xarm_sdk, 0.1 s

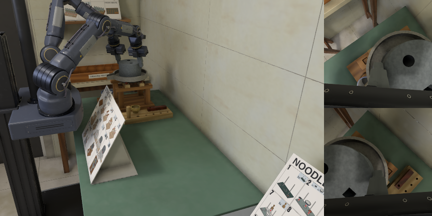R 566 221 282, 25 22 -94, 74 -68 4, 0. L 450 331 282, 22 27 -94, 76 -65 -1, 0. Base. Camera 118 -1372 726, 32 86 -41, 94 -34 1
right.set_servo_cartesian([565.6, 221.4, 282.0, 177.6, -19.5, 48.2])
right.set_gripper_position(0)
left.set_servo_cartesian([450.3, 330.8, 281.8, -179.4, -20.0, 49.3])
left.set_gripper_position(0)
base.move(0.0, 0.0, 0.0)

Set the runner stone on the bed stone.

right.set_servo_cartesian([567.8, 221.4, 282.0, 177.6, -19.5, 48.1])
left.set_servo_cartesian([449.5, 334.8, 282.8, -179.3, -20.0, 48.7])
left.set_gripper_position(3)
base.move(0.0, -0.2, 0.0)
